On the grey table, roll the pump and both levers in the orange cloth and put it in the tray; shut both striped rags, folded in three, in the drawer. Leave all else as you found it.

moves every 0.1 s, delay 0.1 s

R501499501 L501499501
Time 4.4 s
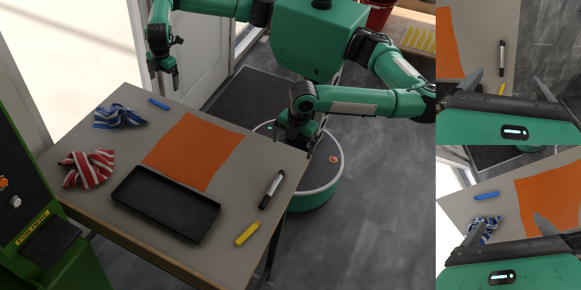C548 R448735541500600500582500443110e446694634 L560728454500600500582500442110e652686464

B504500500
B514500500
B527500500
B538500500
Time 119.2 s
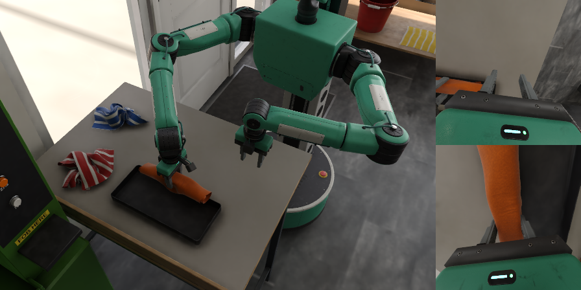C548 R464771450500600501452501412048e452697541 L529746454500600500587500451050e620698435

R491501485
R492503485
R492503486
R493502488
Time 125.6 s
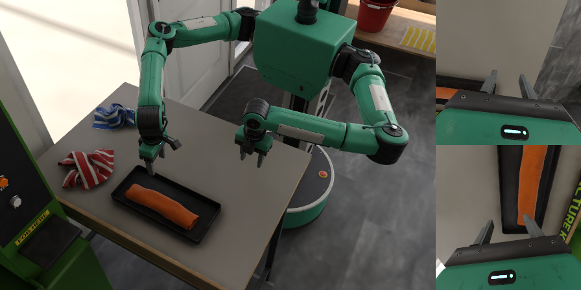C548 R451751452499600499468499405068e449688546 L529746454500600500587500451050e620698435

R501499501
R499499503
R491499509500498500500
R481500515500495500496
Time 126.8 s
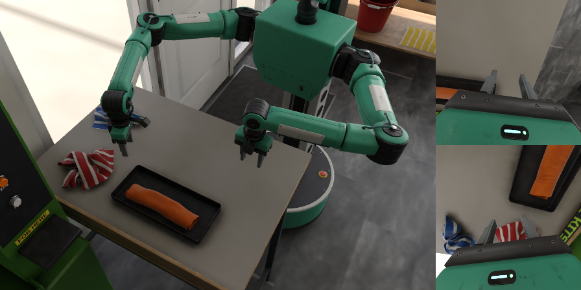C548 R418754476500600500498500400056e436691568 L529746454500600500587500451050e620698435

R472506520500492500500
R478508515501493500500
R483512511501494500497
R485516510500495501497
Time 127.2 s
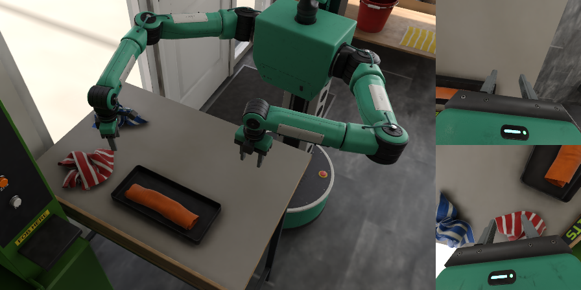C548 R407758482501600501509501400053e434694572 L529746454500600500587500451050e620698435

R486520509500496501500
R487523508500496500500
R489524507500496500500
R490523507500497500500
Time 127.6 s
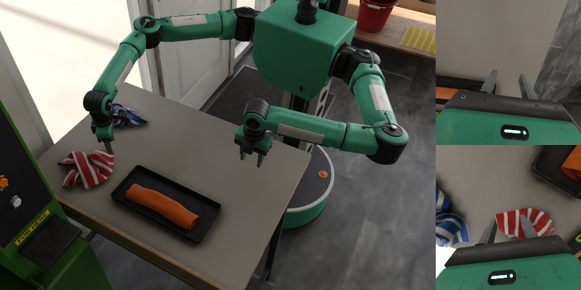C548 R401768486500600501515501401053e432699573 L529746454500600500587500451050e620698435

R493518505500498500500
R495513504500498500500
R498506502
hold
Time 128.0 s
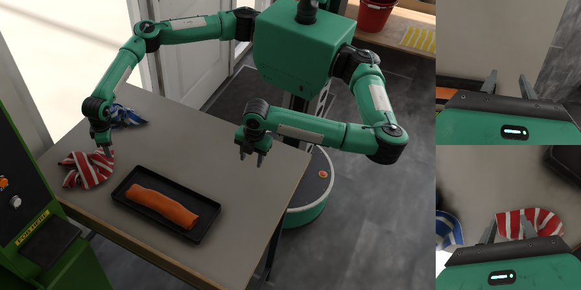C548 R398774487501600501517501402053e432703573 L529746454500600500587500451050e620698435

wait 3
R501499500
R502498499
R502498499
hold
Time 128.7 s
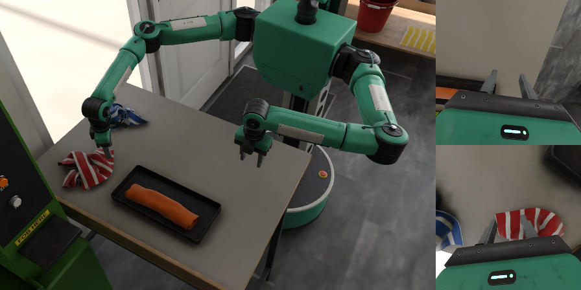C548 R398774487500600501517501402053e432703573 L529746454500600500587500451050e620698435

hold
R501503500
R500506500
R500509500
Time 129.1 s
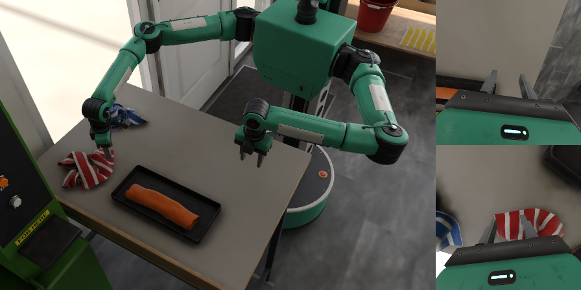C548 R398776487501600501517501402053e432704572 L529746455500600500587500451050e620698435

R500509499
R500510500
R500509500
R501507501
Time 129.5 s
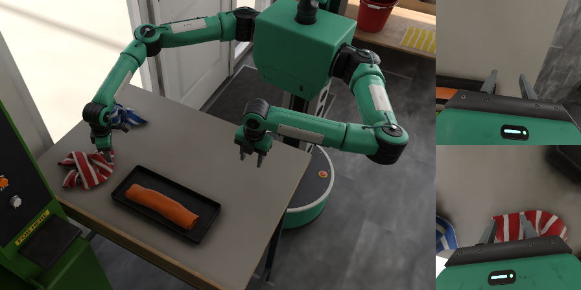C548 R398780486501600501517501402053e433706571 L529746454500600500587500451050e620698435

R501505500
R501504501
R501503501
R501502501
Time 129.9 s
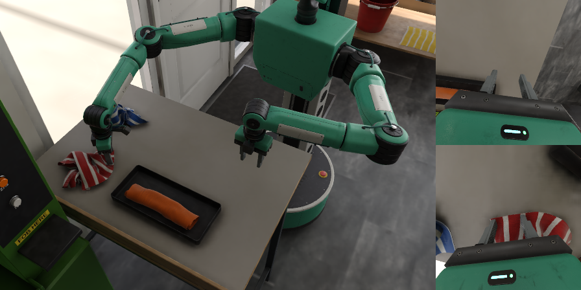C548 R398782486500600500517500402053e433707571 L529746454500600500587500451050e620698435

hold
hold
R501502500500500500496
R501501500500500501490
R502501500
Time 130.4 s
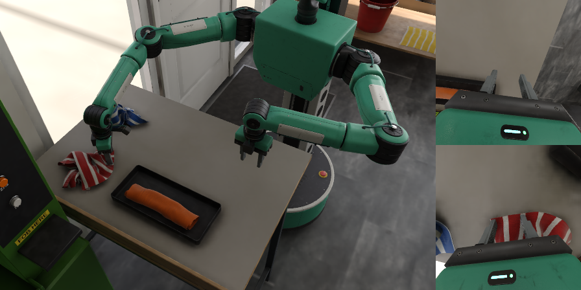C548 R398782486500600500517500402044e433707571 L529746455500600500587500451050e620698435

R502501501501500500497
R502501500501500500490
R501502500500500500497
R501501500500500500506
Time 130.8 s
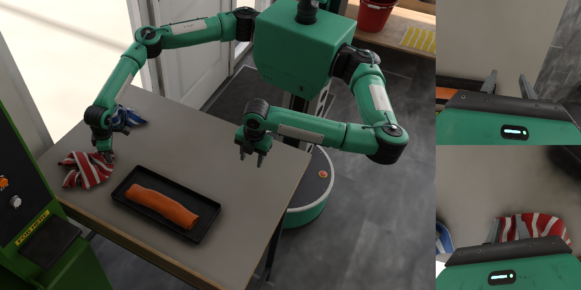C548 R398782485500600500517500402033e433707571 L529746454500600500587500451050e620698435

hold
R502502500501500500494
R502501499501500500490
hold
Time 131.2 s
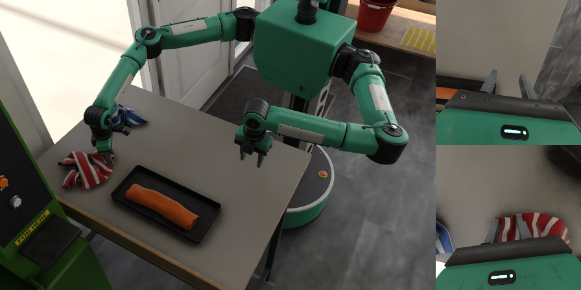C548 R398782485500600500517500402029e433707570 L529746455500600500587500451050e620698435

R501502500500500500497
hold
R502501500500500500497
hold
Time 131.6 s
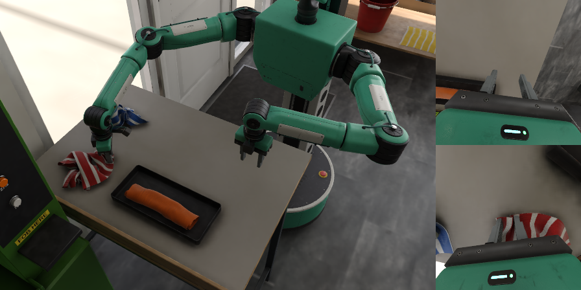C548 R398782484500600500517500401023e433708569 L529746455500600500587500451050e620698435

R502501500501500500496
R502501499
R502501500500500500496
R501502500
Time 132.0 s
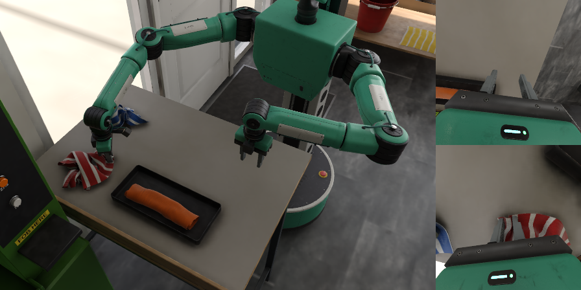C548 R398782484500600500517500401015e434708569 L529746454500600500587500451050e620698435

R501501500500500500497
hold
R501501500500500500496
hold
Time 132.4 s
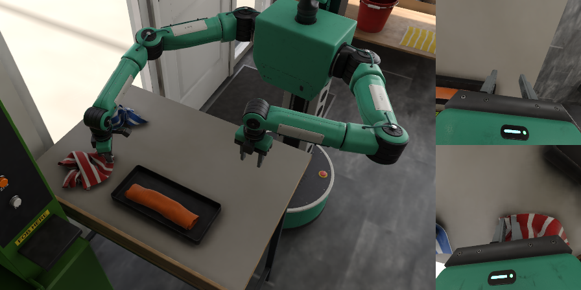C548 R398782483500600500517500401012e434708568 L529746455500600500587500451050e620698435

R502501500
R502501500501500500494
R501501500501500500494
R501501501500500500495
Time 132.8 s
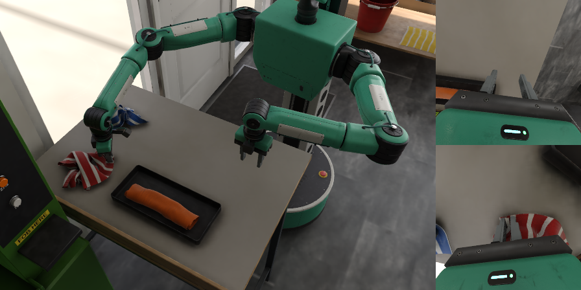C548 R398782483500600501517501401010e434708568 L529746455500600500587500451050e620698435

R501501501500499500495
R501501501500499500495
R501501501500500500500
hold
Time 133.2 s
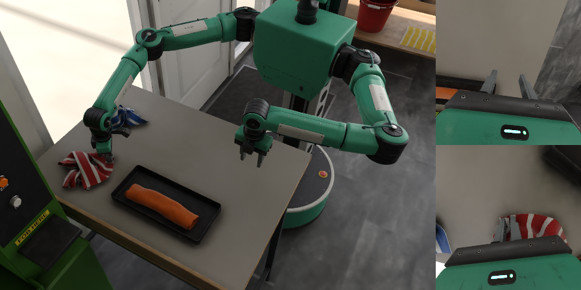C548 R398782483500600500518500402010e434708568 L529746454500600500587500451050e620698435

hold
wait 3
R502499501 L502499501501497502500
R502496501 L503498502502494503500
R503491501e502494497 L504497503503491504500e504502500
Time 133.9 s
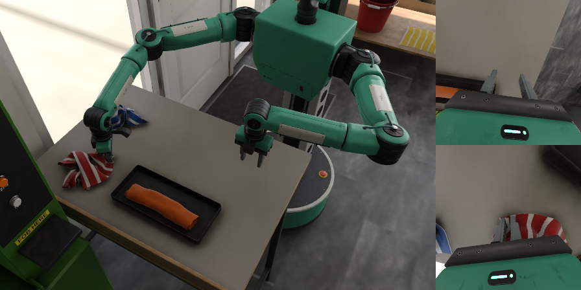C548 R398782483500600500518500402010e434708568 L529746455498600501589503455050e622699435

R503487501 L505497503503490505500e511505499
R506482502499499500500 L506496503504489506500
R509477504499499501500 L506497503505488506500
R512471505498498502500 L505497504505487506500
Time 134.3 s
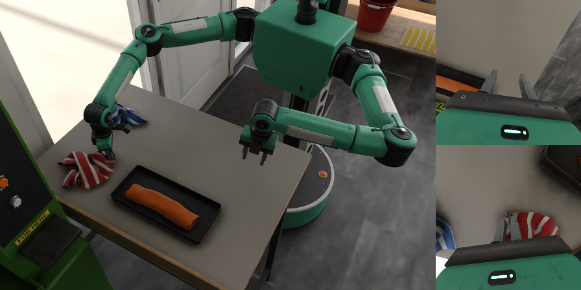C548 R400775484499600499518500402010e433702571 L531744456489599506595512471050e628700435

R515467505497496501500 L506497504505488506500
R516465506497496501500 L506497504505489505500
R516466507497496502500 L505497503505490504500
R514471506497497502500 L504497502504492504500
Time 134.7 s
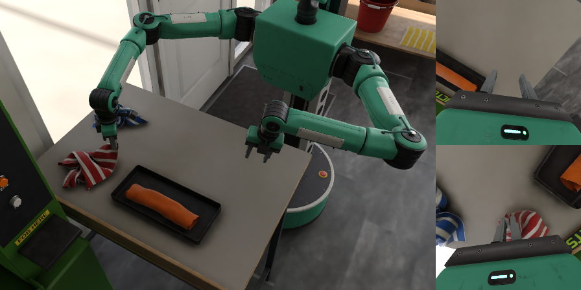C548 R406763486497600495523496403010e431697578 L533744457481598510597520487050e633702435

R511478504498498501500 L503498502503494503500
R506488502 L502499502502497501500
R502496501500499500500
L500500500
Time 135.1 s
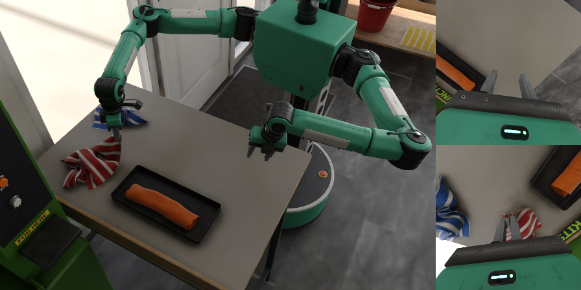C548 R409755487496600493526494404010e430693583 L534743458477597513597523495050e637703435

hold
hold
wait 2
R507490502499498501500 L501498502502497502500
R513480503498496501500 L501498503504494504500
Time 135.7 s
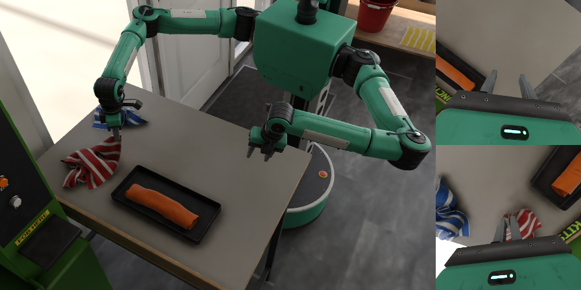C548 R409755487496600493526494404010e430692584 L534743458477596513597524495050e638704435

R519471503498495502500 L503497505505492506500
R522467504498494502500 L503496505507491507500
R524462504498492502500e502483509 L502497505509490507500
R526460504498492502500e503481508 L502497506510489507500
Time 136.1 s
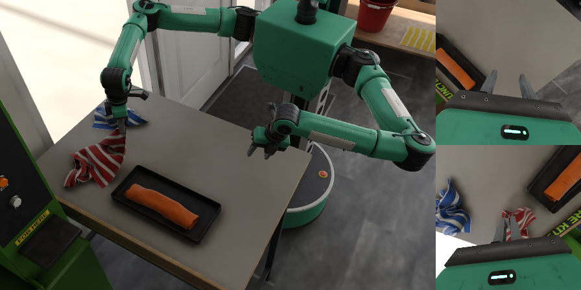C548 R417743489493599489535492407010e430686589 L534742459467593518594532509050e644707436

R528458505497492503500e503482508 L502496507510488508500
R528458505497491503500e504483508 L502497507511488508500
R528459505498491503500 L502496507512489508500
R528461505498492503500 L502496507513489507500
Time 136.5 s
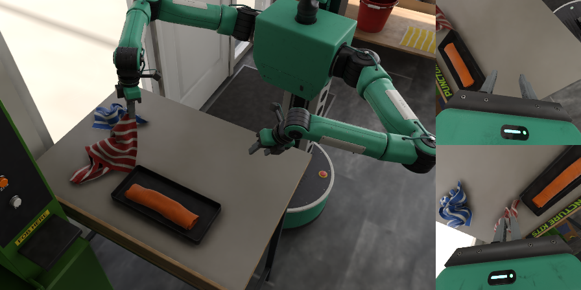C548 R428725491491598484547490412010e432678594 L534741462453585526587539531050e653711437

R528464505498492503500 L502496506514489507500
R526468505498492502500 L502496508514489507500
R526470505499492502500 L502496508514490507500e518507506
R526473505499492503500 L502496507515491507500
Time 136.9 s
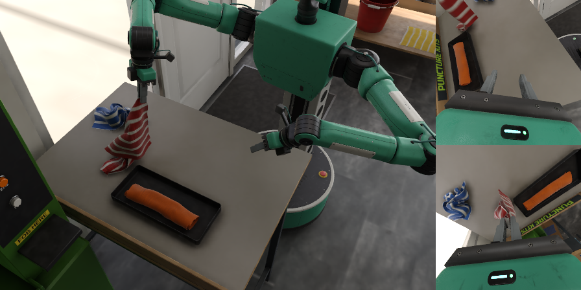C548 R440711492489597480557490419010e434673595 L535739465440573533576539553050e661715440

R528474505499492503500 L502497507515491506500
R529475506499492503500 L502497507515491506500
R531474507499491503500 L502496507516492506500
R534474507499490503500e508484498 L502496508516492506500
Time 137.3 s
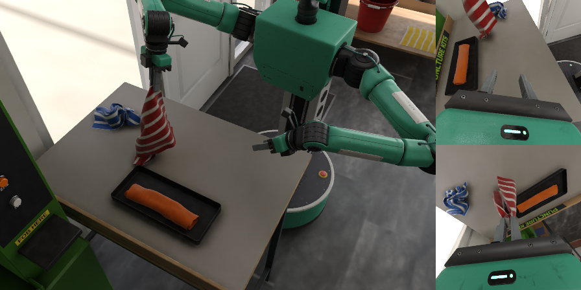C548 R452700495487596477567491426010e436668596 L536738468429559539564531570050e668719443

R537474507499489504500 L501496507516493506500
R538473508499489504500 L502496508516494505500
R537474508500490504500 L502496507516495505500
R535476508500490504500 L501497507515495505500
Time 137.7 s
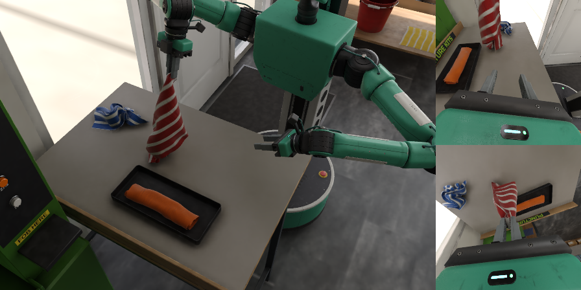C548 R467688498485595473578495438010e440660595 L536737470421543544555517582050e673723446

R533479507500491503500 L501498506513496504500
R528481506500492503500 L501497505511497503500
R523484506500493503500e508487496 L501497505510498503500
R518488505499495502500e507490498 L501498504508498502500
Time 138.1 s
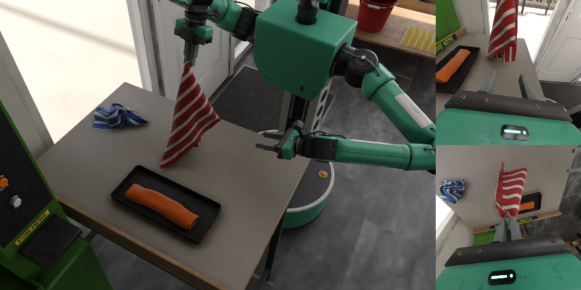C548 R481680500484594471586499449010e443654593 L537736472416529546549504587050e676727448

R510493503 L500498503504499501500
R503498502500499500500
hold
hold
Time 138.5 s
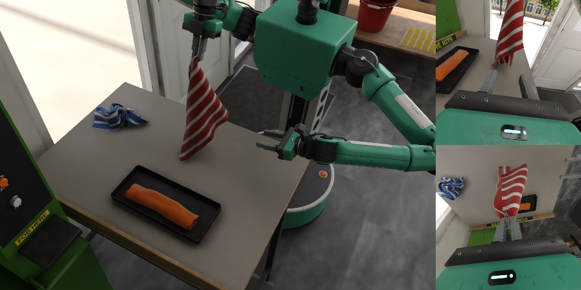C548 R484678501483594470588500452010e444653593 L537736473415526547548500588050e676728448

hold
hold
hold
R499500502 L500499502
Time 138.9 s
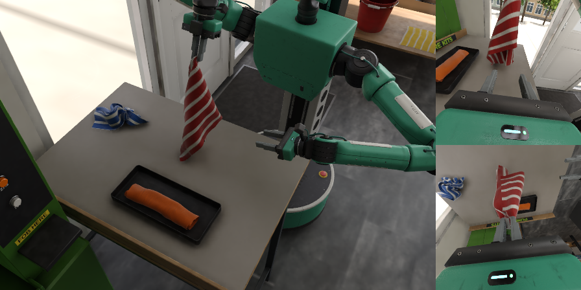C548 R484678501483594470588500452010e444653593 L537736473415526547548500588050e676727448

hold
hold
hold
hold
